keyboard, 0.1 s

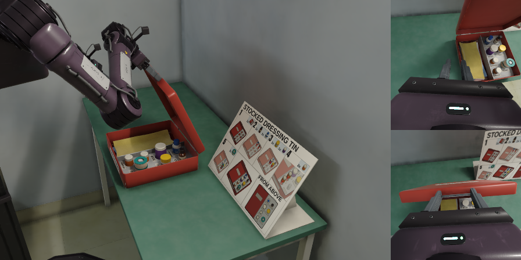R -153 499 1258, 58 77 25, 40 0 -92, 70. L -350 605 1404, 69 71 12, 18 0 -98, 24. Base. Camera 868, 0 51 86, 100 0 0

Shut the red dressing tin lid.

R> a6 f3 s3 j1 x10
